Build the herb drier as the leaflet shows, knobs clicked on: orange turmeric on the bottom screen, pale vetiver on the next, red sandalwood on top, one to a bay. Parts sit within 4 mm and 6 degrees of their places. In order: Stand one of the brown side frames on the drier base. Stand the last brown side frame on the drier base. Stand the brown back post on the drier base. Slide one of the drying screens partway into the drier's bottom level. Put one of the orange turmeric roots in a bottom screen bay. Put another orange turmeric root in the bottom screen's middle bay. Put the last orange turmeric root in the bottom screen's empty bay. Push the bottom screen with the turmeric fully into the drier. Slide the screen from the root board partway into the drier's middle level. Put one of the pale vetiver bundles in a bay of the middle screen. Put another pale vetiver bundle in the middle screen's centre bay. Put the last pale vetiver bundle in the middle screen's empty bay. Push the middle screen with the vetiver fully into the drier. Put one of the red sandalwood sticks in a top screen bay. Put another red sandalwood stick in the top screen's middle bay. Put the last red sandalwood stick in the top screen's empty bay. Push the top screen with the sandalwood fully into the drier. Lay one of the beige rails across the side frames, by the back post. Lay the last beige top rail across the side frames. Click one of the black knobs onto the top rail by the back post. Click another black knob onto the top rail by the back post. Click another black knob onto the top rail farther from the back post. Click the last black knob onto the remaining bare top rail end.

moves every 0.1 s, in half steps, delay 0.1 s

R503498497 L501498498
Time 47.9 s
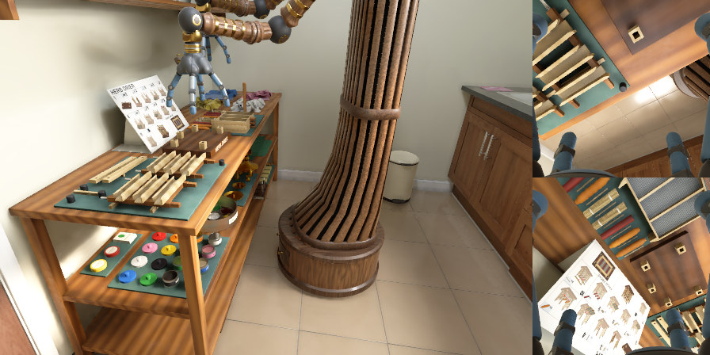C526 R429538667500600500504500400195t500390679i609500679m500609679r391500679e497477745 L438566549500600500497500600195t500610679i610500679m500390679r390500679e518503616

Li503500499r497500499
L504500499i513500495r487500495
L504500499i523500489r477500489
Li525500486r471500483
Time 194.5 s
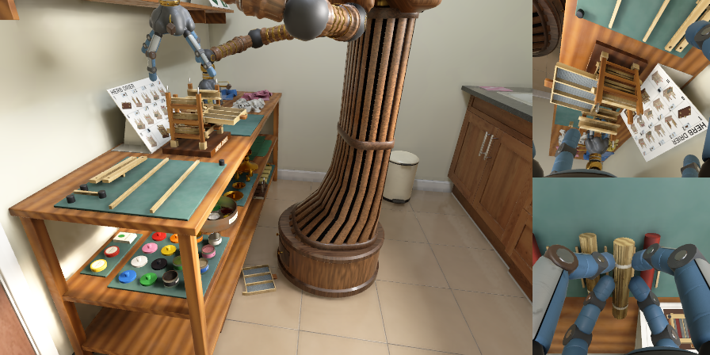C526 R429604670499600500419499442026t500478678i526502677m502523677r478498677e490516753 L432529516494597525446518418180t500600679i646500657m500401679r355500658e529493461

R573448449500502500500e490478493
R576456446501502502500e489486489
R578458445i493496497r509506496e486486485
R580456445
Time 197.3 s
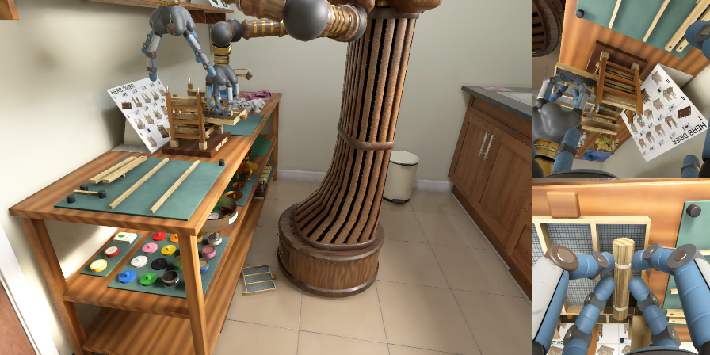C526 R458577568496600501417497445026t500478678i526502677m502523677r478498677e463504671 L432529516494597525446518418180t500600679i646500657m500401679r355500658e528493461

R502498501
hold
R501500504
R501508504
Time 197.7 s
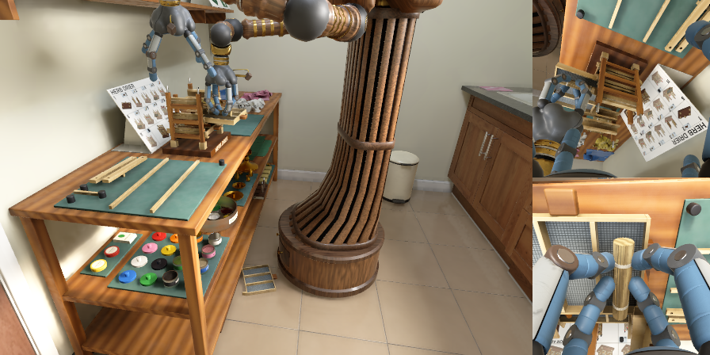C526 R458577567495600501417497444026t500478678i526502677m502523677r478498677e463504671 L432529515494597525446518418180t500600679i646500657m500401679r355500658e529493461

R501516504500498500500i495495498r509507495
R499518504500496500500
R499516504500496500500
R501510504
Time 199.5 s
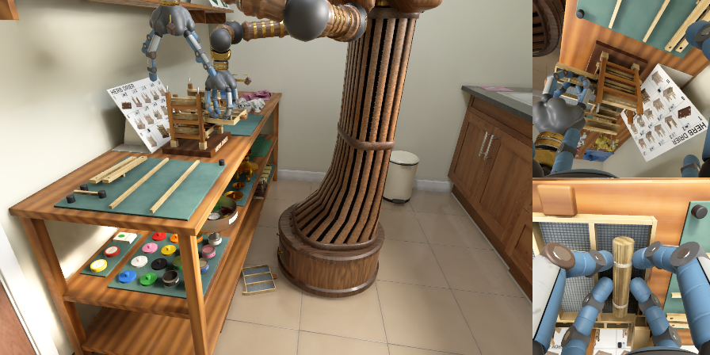C526 R458582568496600501418497442032t500475678i529501677m502526677r475498677e463507672 L432529515494597525446518418180t500600679i646500657m500401679r355500658e529493461

R505472503i503501501r501500500e499482496
R514456505t500498500e498472501
R524440512t500497500i501500501m500499500r500501500
R529448538i498499501m499500501r498501501
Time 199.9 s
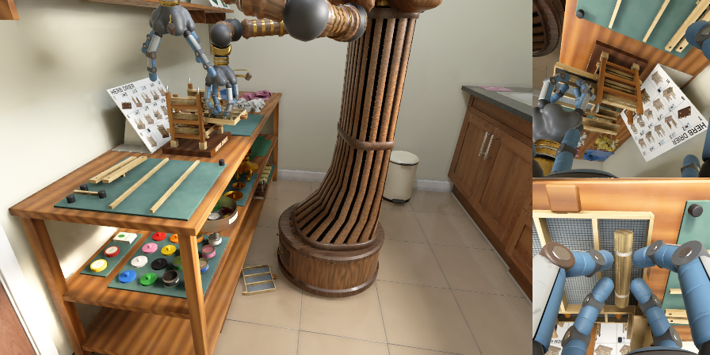C526 R459576568495600501418497442034t500474678i531502678m502527677r475498677e463503672 L432529515494597525446518418180t500600679i646500657m500401679r355500658e529493461

R529472573i497499501m499501501r497501501
R527492596m498501501r497501501e499496585
R527498605t500500501m499501501r497501501
R527500605m499501501
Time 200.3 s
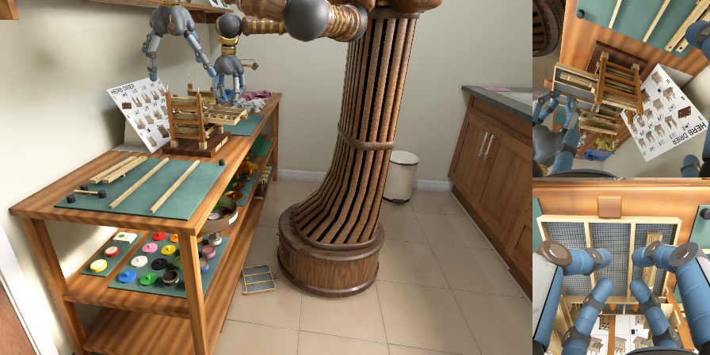C526 R465569582495600500418496442037t500471678i529501679m501528678r473499678e462499686 L432529515494597525446518418180t500600679i646500657m500401679r355500658e529493461

R528502602i500499500e513508592
R528500602e517500593
R527500605e523500597
R519506605e529510598
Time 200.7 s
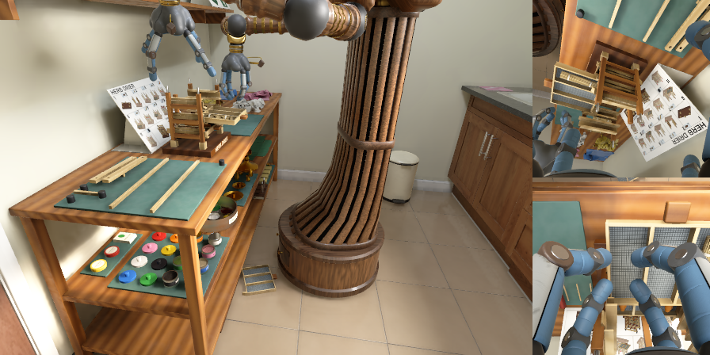C526 R471569607495600500418496442038t500471679i529500679m500529679r471500679e467500713 L432529515494597525446518418180t500600679i646500657m500401679r355500658e529493461

R507510606e536508598
R493518604e541512596
R477524598501500498500e545516593
R461530590e545516579
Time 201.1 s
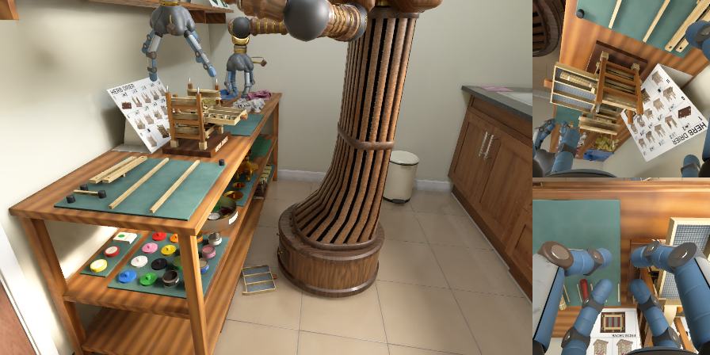C526 R472572626495600500418496442038t500471679i529500679m500529679r471500679e474502730 L432529516494597525446518418180t500600679i646500657m500401679r355500658e529493461

R448536583501502498500e542518567
R442536576e538516556
R440538575e537518550
R440536575499500498500e532512541
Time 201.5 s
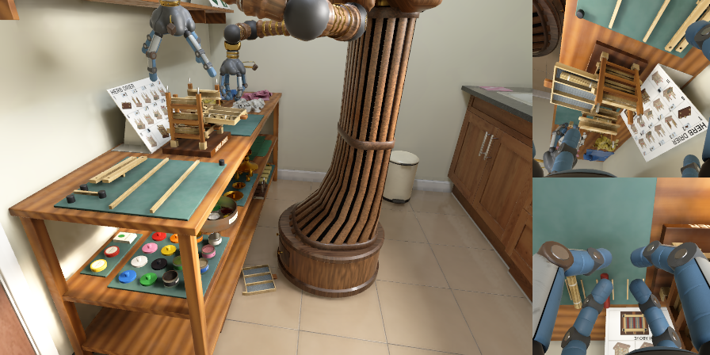C526 R461579645497600500418498443038t500471679i529500679m500529679r471500679e483505747 L432529515494597525446518418180t500600679i646500657m500401679r355500658e529493461

R440538575
R440536575500502500500
R440534575500502500500
R442538574e522514521
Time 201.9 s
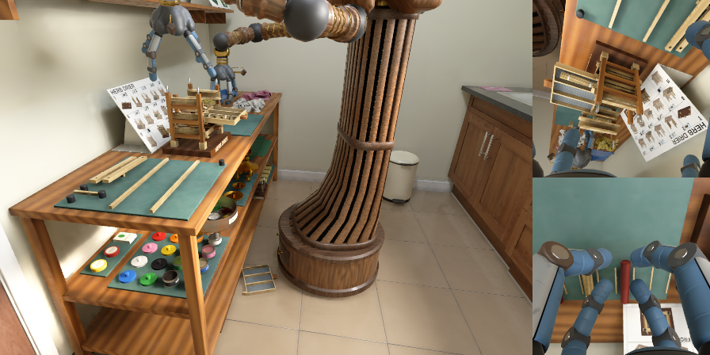C526 R447588661499600500418499443038t500471679i529500679m500529679r471500679e491509756 L432528515494597525446518418180t500600679i646500657m500401679r355500658e529493461

R440540575e516510514
R446544567500502500500
R455550556
R469548538
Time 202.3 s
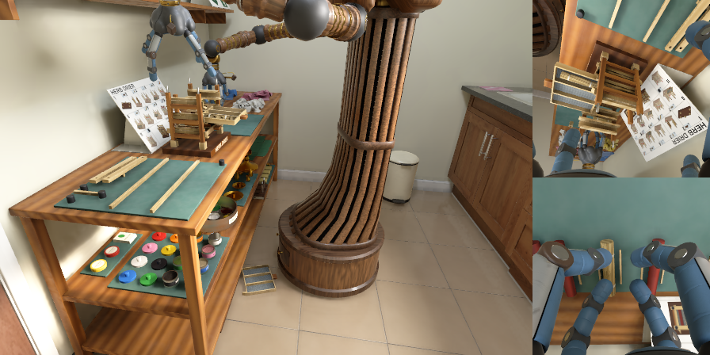C526 R434597677500600500417500444038t500471679i529500679m500529679r471500679e496512760 L432529515494597525446518418180t500600679i646500657m500401679r355500658e529493461

R486540518
R499526504
R502510501
hold
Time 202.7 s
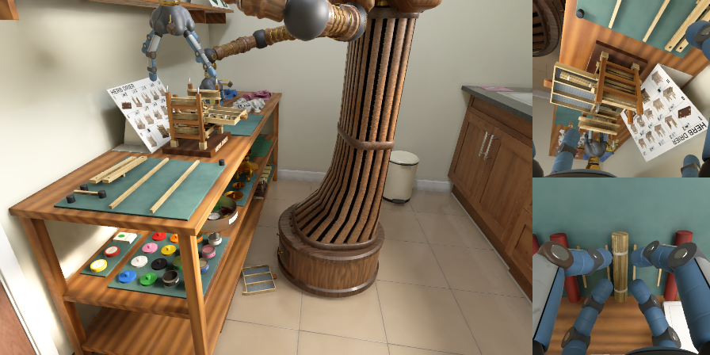C526 R429606682500600500417500444038t500471679i529500679m500529679r471500679e497517760 L432529516494597525446518418180t500600679i646500657m500401679r355500658e529493461

hold
hold
R500510500t500498500i501500500m500501500r499500500
R501524502500498500500e493508491
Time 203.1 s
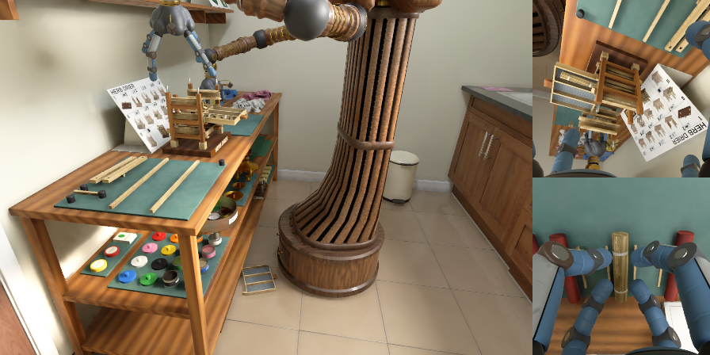C526 R429606682500600500417500444038t500471679i529500679m500529679r471500679e497517760 L432529515494597525446518418180t500600679i646500657m500401679r355500658e529493461

R501538504
R499542504i501500500r499500500
R501536502
R502524501
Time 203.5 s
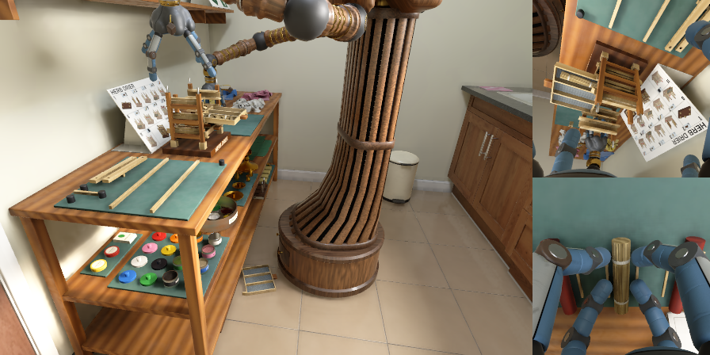C526 R429614682500600500418500443041t500470679i530500679m500530679r470500679e497521759 L432529515494597525446518418180t500600679i646500657m500401679r355500658e529493461

R502512501
hold
hold
Rm500501501
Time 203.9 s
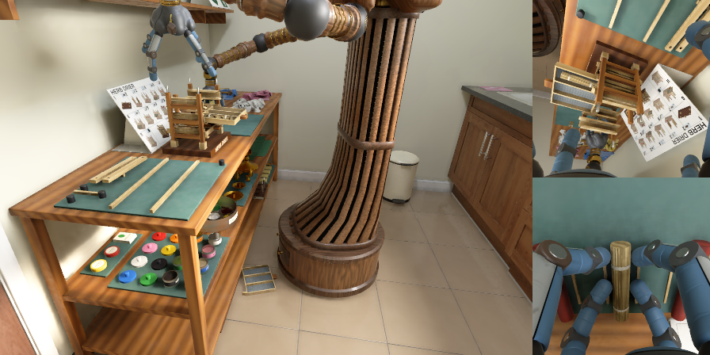C526 R429616682500600500418499443040t500469679i530500678m500529679r470500678e497522759 L432529515494597525446518418180t500600679i646500657m500401679r355500658e529493461

Rt500504500i498501501m500498501r502501501
Rt500506500i496501501m500496501r504501501
Ri496501500m500495500
Rt500506500i494500500m500494500r505501500
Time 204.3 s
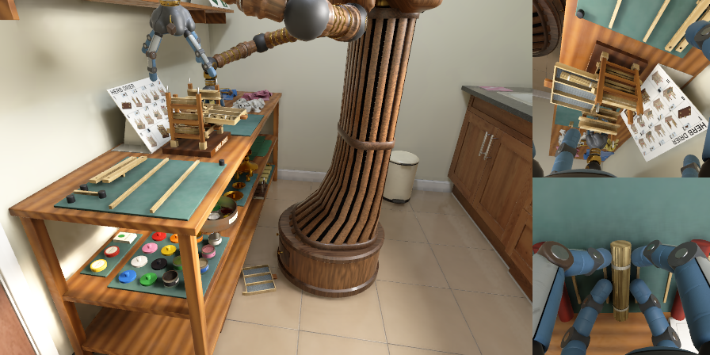C526 R429616682499600500418499443036t500473679i529500679m500528679r471499679e497522759 L432529515494597525446518418180t500600679i646500657m500401679r355500658e529493461

Rt500501499i499500499m500494499r506500499
Rt500504498i497500499m499497499r503500499
Rt500507496i493500496m499493496r507500496
Rt500511495i488500495m498490495r510501495
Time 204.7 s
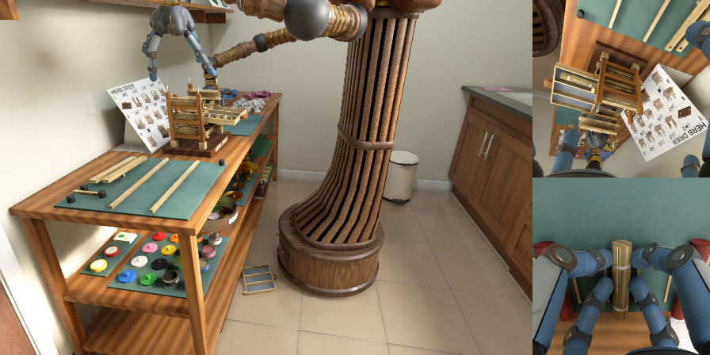C526 R428616682499600500418499443032t500473680i527500679m501525679r474499679e497522759 L432529515494597525446518418180t500600679i646500657m500401679r355500658e529493461

Ri489499495m498489495r511501495
Ri491498496r509501496
Ri493496496r509501496
hold
hold
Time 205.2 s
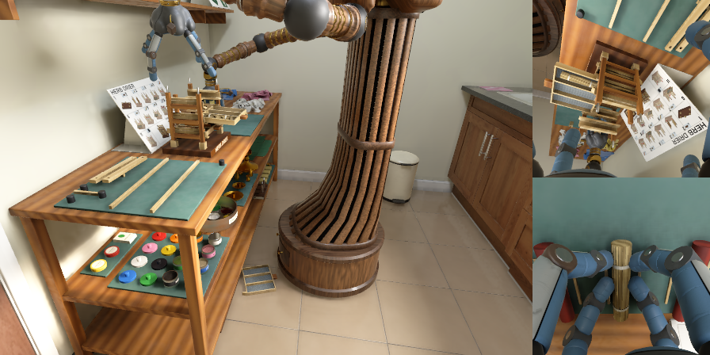C526 R429617683500600500418500443028t500475679i524501677m502523678r476499677e497522759 L432529515494597525446518418180t500600679i646500657m500401679r355500658e529493461

hold
Ri492496497m496491496r509502497
hold
R502502501
R502490501
R504472499t500510495i492495496m495491495r508503496
R503442497e495468505
R510422493e493456506
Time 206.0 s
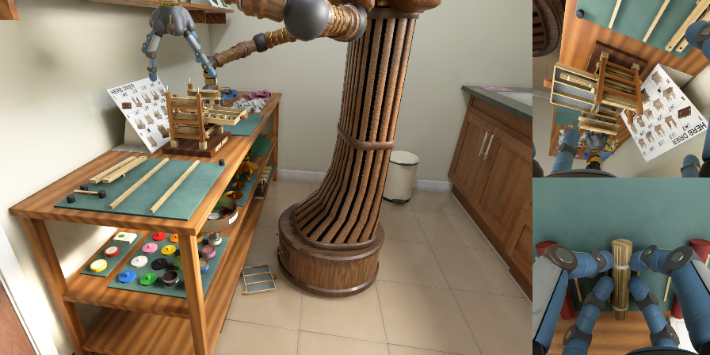C526 R429614682500600500418500443028t500476679i524501678m502523678r476498678e497521759 L432529515494597525446518418180t500600679i646500657m500401679r355500658e529493461

R534426472501500502500i492493497r509504496e495464504
R555438450e491476496
R568450438500502500500e487484491
R571458435500502500500e484488486
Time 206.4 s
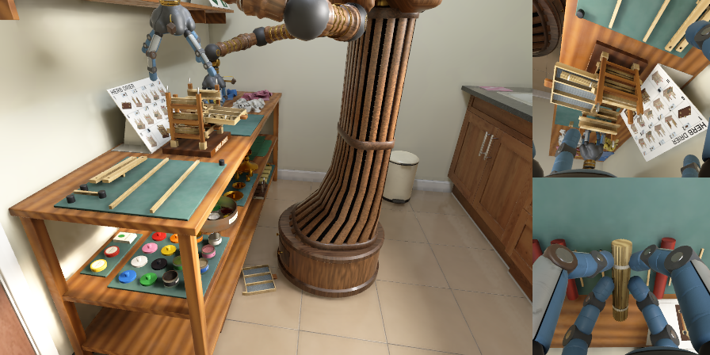C526 R435599676498600500418499443028t500476679i524501678m501523678r476498678e496513761 L432528516494597525446518418180t500600679i646500657m500401679r355500658e529493461

R573460432e478488479
R573460432500502500500i492493496m494491496r509505496e475490476
R573460432e471490471
R573460434500502500500e467488463
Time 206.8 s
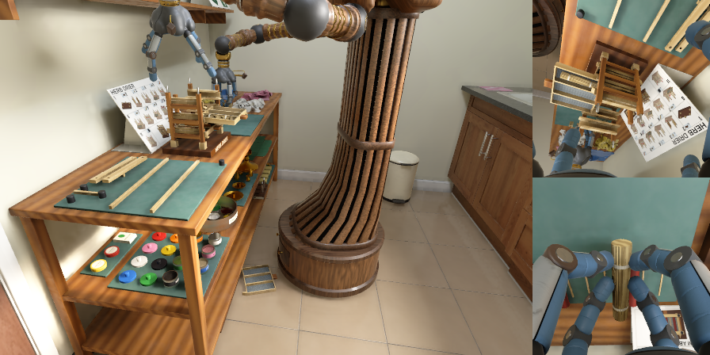C526 R451590661497600500417498445028t500476679i524501678m501523678r476499678e492510757 L432529515494597525446518418180t500600679i646500657m500401679r355500658e529493461

R575460434
R573460434500500500500
R571460433
R568462431500502500500e455486436
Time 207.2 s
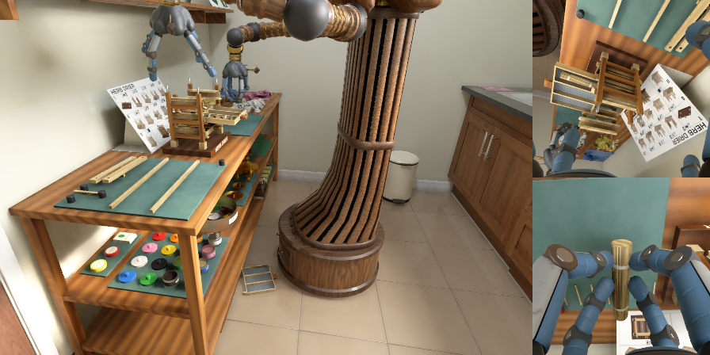C526 R466581646496600501416497446028t500476679i524501678m501523678r476499678e485507749 L432529515494597525446518418180t500600679i646500657m500401679r355500658e529493461

R559466421e450486425
R546470412m493491495r509505495e448490411
R527478403500500500500e449496400
R510488400e456498392
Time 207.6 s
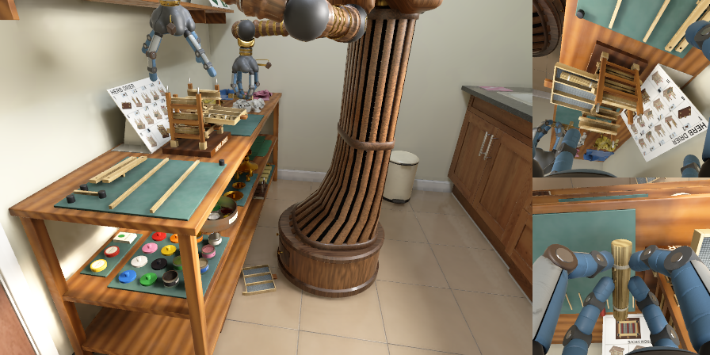C526 R479573629495600501416497447028t500476679i524501678m501523678r476499678e474504731 L432529515494597525446518418180t500600679i646500657m500401679r355500658e529493461

R497496399e464502392
R487498400e472506398
R482500399m493491495r509506496e478504404
R482502399e483504403
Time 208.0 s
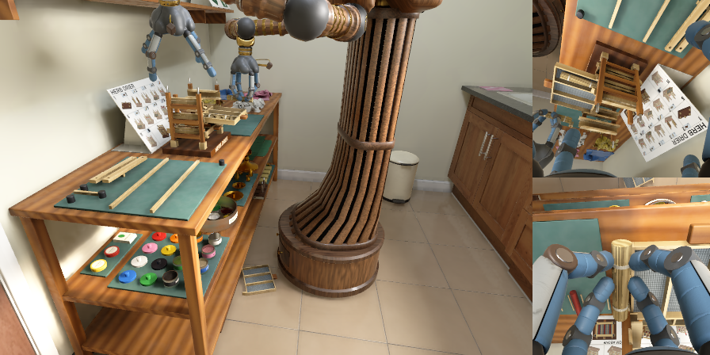C526 R478572606495600502415497447028t500476679i524501678m501523678r476499678e465503707 L432529515494597525446518418180t500600679i646500657m500401679r355500658e529493461

R478504404e489504408
R470506415e494504419
R457514450e498510457
R446520486e500512494
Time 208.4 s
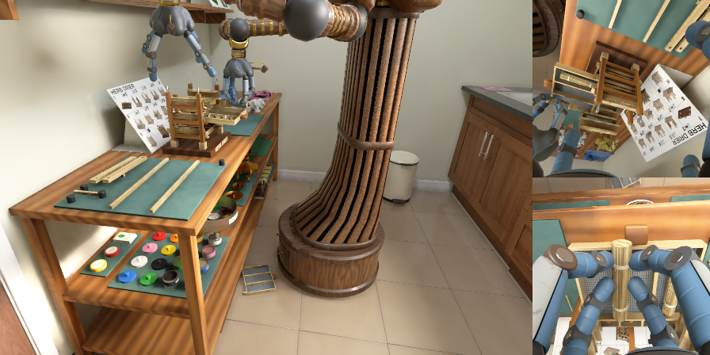C526 R472573582496600502416498447028t500476679i524501678m501523678r476499678e463504684 L432529515494597525446518418180t500600679i646500657m500401679r355500658e529493461

R449520510e501512512
R463514515e501510512
R484506509e501506510
R497500503e500502500
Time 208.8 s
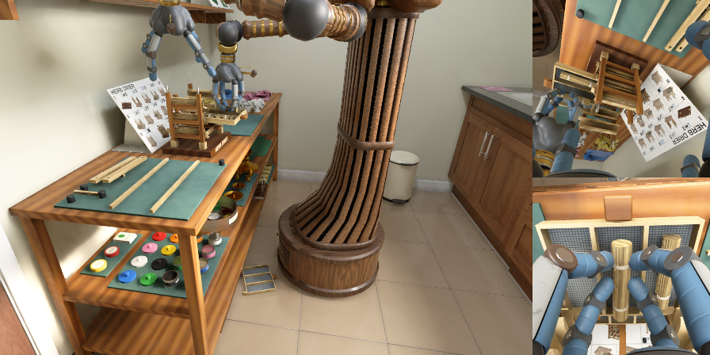C526 R463577583496600502416497447028t500476679i524501678m501523678r476499678e463505686 L432528516494597525446518418180t500600679i646500657m500401679r355500658e528493461

hold
hold
R501508504498498501500
R501516504498496501500
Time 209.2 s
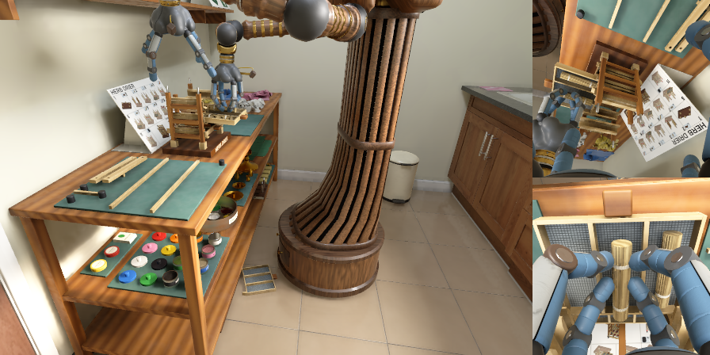C526 R462577583495600501416497447028t500476679i524501678m501523678r476499678e463505686 L432529515494597525446518418180t500600679i646500657m500401679r355500658e529493461

R501520504501496502500
R501518502501496502500
R502512501500496500500
hold
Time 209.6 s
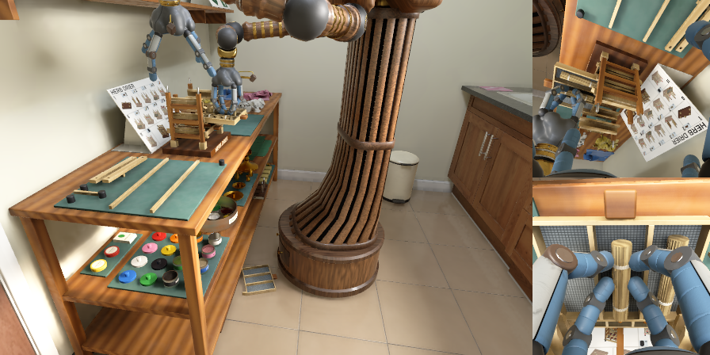C526 R462581583495600501417496444028t500476679i524501678m501523678r476499678e463508687 L432529515494597525446518418180t500600679i646500657m500401679r355500658e529493461

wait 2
Rt500505498i496496498m496495498r505504498
Rt500499500i499500500m500499500r501500500
R501496502i501500500m500501500r499500500
Rt500498500i502499500m500502500r498500500
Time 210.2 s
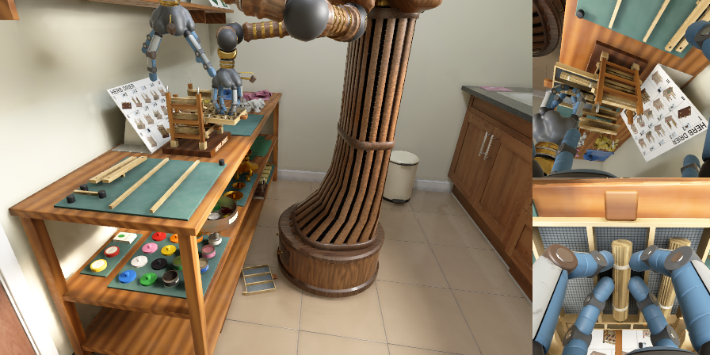C526 R462582583495600501418496443029t500475679i524502678m501524678r476499678e463508687 L432529515494597525446518418180t500600679i646500657m500401679r355500658e529493461

Rt500498500i502499500m499503500r497501500
Rt500498500i502499500
Ri502499500m499503500
Rt500498500i502500500
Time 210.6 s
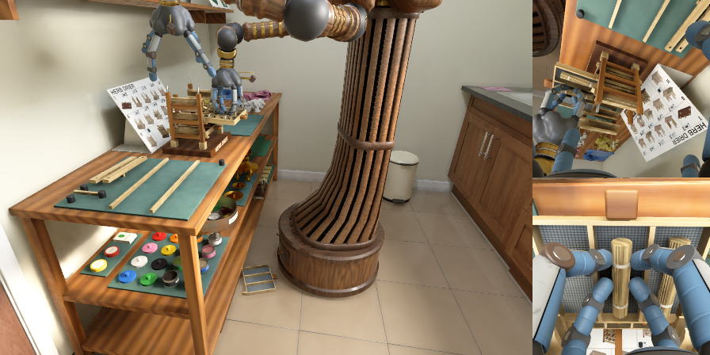C526 R461582583495600501418496443033t500473679i526502678m501526678r473499678e463508687 L432529515494597525446518418180t500600679i646500657m500401679r355500658e529493461

R503498503i503500500r501500500
R503494503t500498500m500502500
R504486501t500498500
R506472500
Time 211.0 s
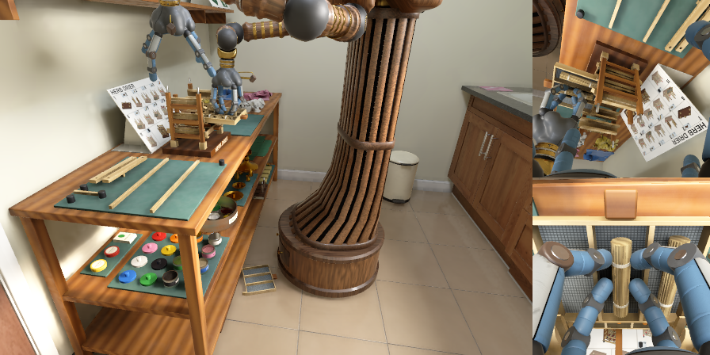C526 R462581583495600501418496443035t500472678i527501677m500527678r473499678e463508687 L432529515494597525446518418180t500600679i646500657m500401679r355500658e529493461

R512458507e498476501
R519442517m501500500e498468509
R524446543r499500500e501476533
R528474577i500500501m500500501r499501500e506492567
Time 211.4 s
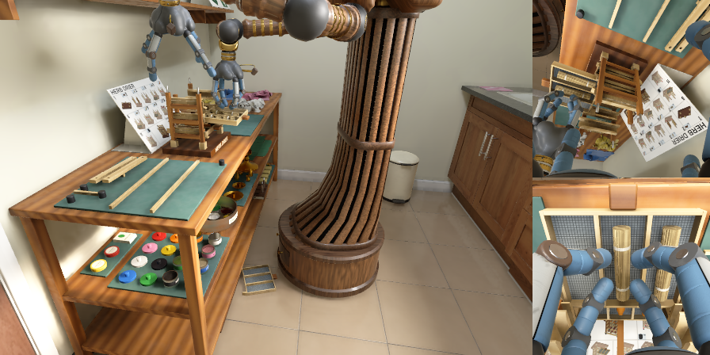C526 R464573585495600501418496443038t500471678i528501678m501528678r473499678e463503688 L432529515494597525446518418180t500600679i646500657m500401679r355500658e529493461

R526494601i500499501r498501500e512502590
R524500608m499501501e518500601
R521504606i500499500
R515508606
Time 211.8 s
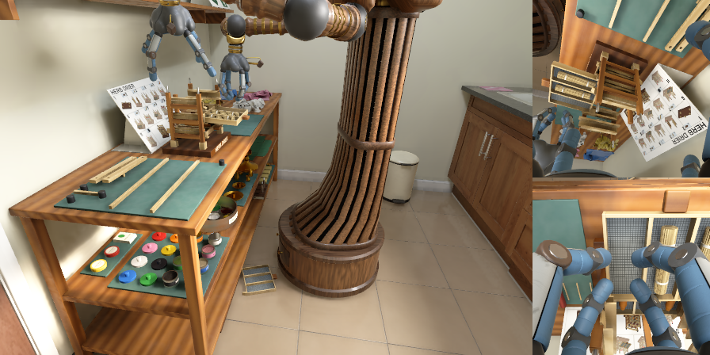C526 R469569604494600500418495443038t500471678i529501679m501528679r472500678e465501708 L432529516494597525446518418180t500600679i646500657m500401679r355500658e529493461

R502510605e537508602
R492516604501500498500e542508600
R483520602e547512593
R474524601501500498500e550512592
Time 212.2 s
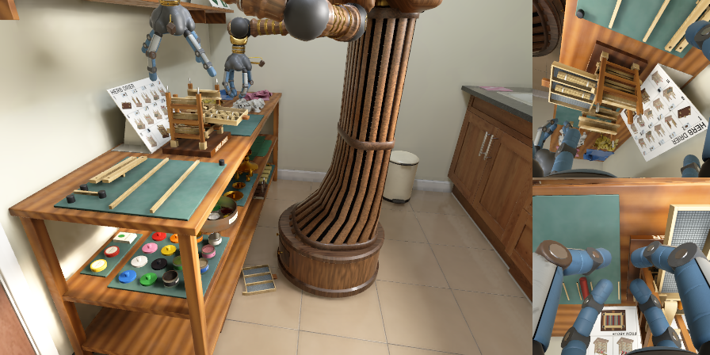C526 R470572627495600500418496443039t500471679i529500679m500529679r472500678e474503731 L432528515494597525446518418180t500600679i646500657m500401679r355500658e529493461

R470524600e555512584
R469526598501500498500e555510578
R469526598e558510573
R467526598e558510567
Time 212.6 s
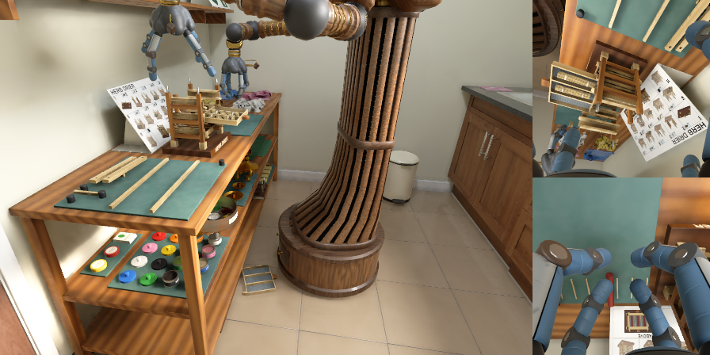C526 R463578648496600500418497443039t500471679i529500679m500529679r472500678e486505751 L432528515494597525446518418180t500600679i646500657m500401679r355500658e529493461

R467524598500500500500e558506561
R468526596e557508555
R468524596e555508547
R467524598501500498500e551506542
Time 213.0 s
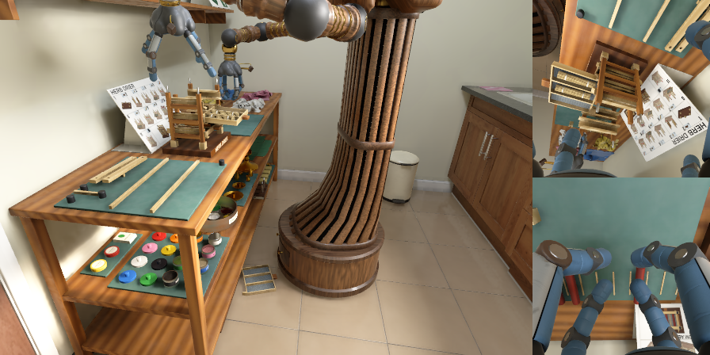C526 R456584670497600500418497443039t500471679i529500679m500529679r472500678e500508765 L432529515494597525446518418180t500600679i646500657m500401679r355500658e529493461

R467526596e548502539
R467526596
R468524596
R468524596500500500500
